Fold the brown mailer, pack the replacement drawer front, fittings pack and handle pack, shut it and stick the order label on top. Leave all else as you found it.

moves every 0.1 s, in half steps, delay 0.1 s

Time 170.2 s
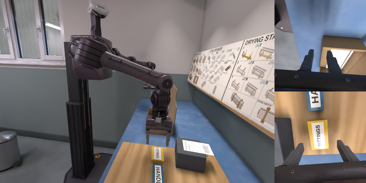C512 R532593382500600500401500513078e466493365 L532574520493591458599500483030e487498602

R496500501
hold
R498498501
hold
R501498502
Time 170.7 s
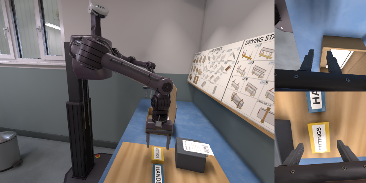C512 R532595381500600500401500513078e467494365 L532574520493591458599500483030e487498602

hold
R499496503
hold
R498498501
hold
R497510497
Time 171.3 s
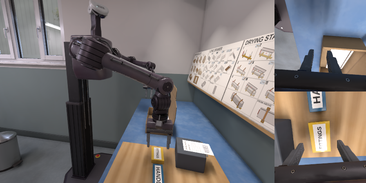C512 R532595382501600500401501513078e467494365 L532574520493591458599500483030e487498602

R497530491
R497542491
R498544494
R499530498
R496512501
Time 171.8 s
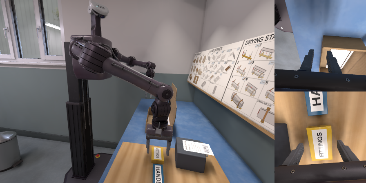C512 R532603380500600500401500513078e468497367 L532574520493591458599500483030e487498602

R498500501
hold
hold
hold
R498498501500498500497
R498498501500498500497
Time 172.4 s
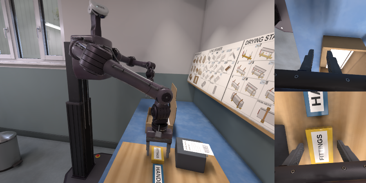C512 R532605380500600500401500513078e469498367 L532574520493591458599500483030e487498602

hold
hold
R498498501500500500497
R498498501500500500497
R498498501500500500497
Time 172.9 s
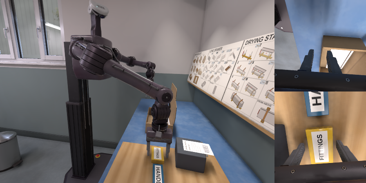C512 R532605380500600500401500512074e469498367 L532574520493591458599500483030e487498602

R498498501500500500497
R498498501500500500497
R498500501500500500497
R498500501499500498497
R496498501499500498497
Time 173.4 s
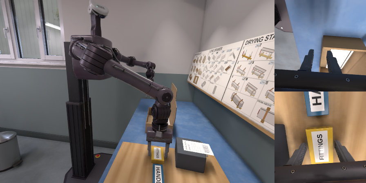C512 R532605380500600500401500512066e469498367 L532574520493591458599500483030e487498602

R496498500500500500497
R498498501500500500497
R498498501500500500497
R498498501500500500497
R498498501500500500497
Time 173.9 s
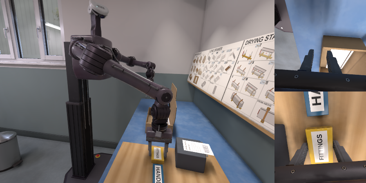C512 R532605380501600500401501512059e468498367 L532574520493591458599500483030e487498602

R498498501500500500497
R498498501500500500497
R498498501500500500497
hold
R498498501500500500497
R498498501500500500497
R498500501500500500497
R498500501500500500497
R498498501500500500497
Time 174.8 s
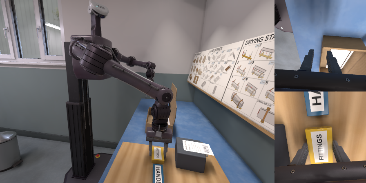C512 R532605380500600500401500512054e469498367 L532574520493591458599500483030e487498602

R498498501500500500497
R496472501500500500497
R491422503500500500497
R488392513500504500497
R483394530500508500497
R492422554500526500497e502474499
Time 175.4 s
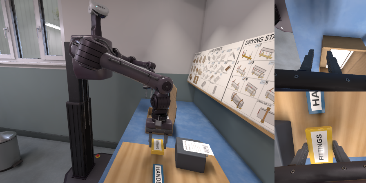C512 R531591381500600500401500513054e465493364 L532574520493591458599500483030e487498602

R510462586500554500497e537488520
R525488608501566502500e566494540
R532496614501562502500e577490552
R536494615500558500500e578490561
R534496615502556499500e579482569
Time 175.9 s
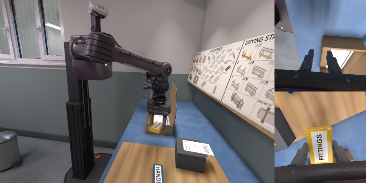C512 R535581405500600500417500555054e474488370 L533574520493591458599500483030e487498602

R532498614502556499500e573482577 Le503504497
R532496614501556497500e568484586 Le503502497
R527502614500556500500e561500588
R525500614500552500500e556498594
R522504618502548499500e549506597
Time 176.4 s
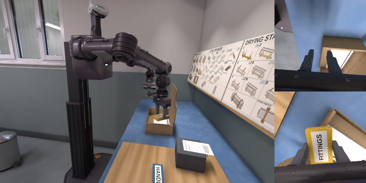C512 R544581436500600500456500590054e493484391 L532574520493591458599500483030e487499602

R522506616501548497500e539520599
R517516603500554500500e528530598
R514530584500560500500
R509554554501548497500
R503580520501522497500
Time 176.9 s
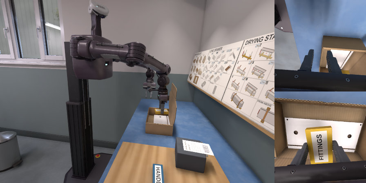C512 R551585466499600499506501600054e502490417 L532574520493591458599500483030e487498602

R498582501
R496562495
R498536494499500498516
R497514499
R497502499500500500500
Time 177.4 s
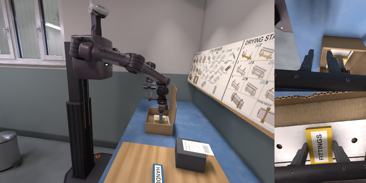C512 R551603469500600500516500599054e501501424 L532574520493591458599500483030e487499602

hold
hold
hold
hold
hold
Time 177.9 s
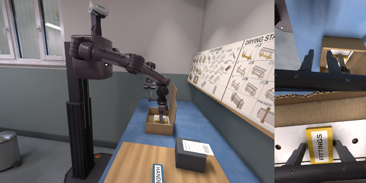C512 R551604469500600500516500599070e501502424 L532574520493591458599500483030e487499602

hold
hold
R494498496
hold
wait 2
R497444499
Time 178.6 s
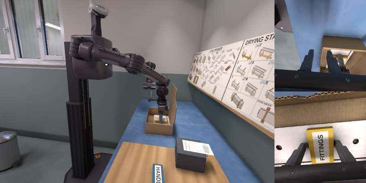C512 R551603469500600500516500599070e501502424 L532574520493591458599500483030e487499602

R496394495502496499500
R488390474503478497500
R477416449502460495496
R468444418504452494500
R460466393504452494500e459464385
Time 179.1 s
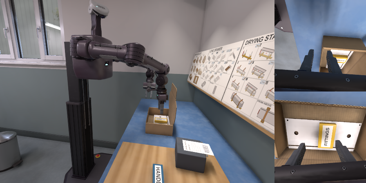C512 R548581462504600502495498600070e501490410 L532574520493591458599500483030e487499602

R456480382504454494500
R456488380502456495500
R460494380501454497500
R464496379499452498500e431480423
R466498378497454499500e434480437 Le507502495
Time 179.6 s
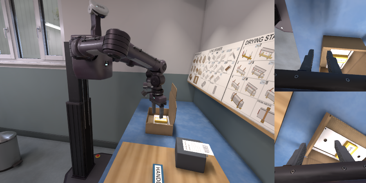C512 R537577429506600507452497588066e484483379 L532574520493591458599500483030e487499602

R466498378496456501497e438486448
R467500376494458502500e441488456
R469502375494458502500e444490463
R471500376494458502500e451492471
R473500376494458500500e452496475
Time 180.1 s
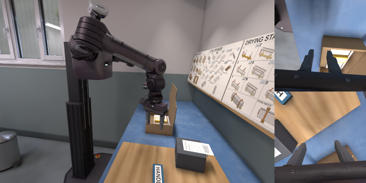C512 R529578395503600505421499561064e466479364 L532574520493591458599500483030e487499602

R478502376494454500500e467494485
R482504377494452502500e477498489
R493504379494450502500
R501512387494452500500
R508532418496470500500
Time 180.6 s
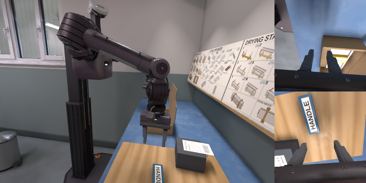C512 R525579361500600502402500521063e457478360 L532574520493591458599500483030e487498602

R508554448e529538510
R508568465e533550513
R507568474
R506540487
hold
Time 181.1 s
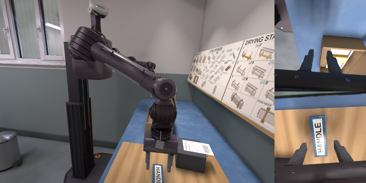C512 R527595348500600501401500513063e463487362 L532574519493591458599500483030e487498602

hold
hold
hold
hold
R501500502
